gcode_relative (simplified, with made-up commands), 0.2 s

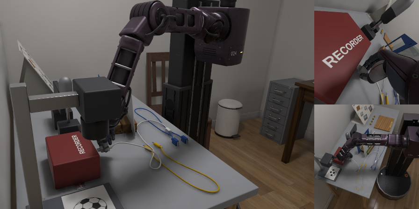R 43 -598 50, 1 14 -99, -97 25 3, 16, tips 13 25 104, 18 53 105, 4 54 105, -10 48 103, -23 50 92. Base. Camera 634 -969 445, -66 67 -35, 70 72 4

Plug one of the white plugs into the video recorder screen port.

G91 G1 X-2.2 Y-5.0 Z-0.5 A1.6 B-0.5 C-0.3 S1.0
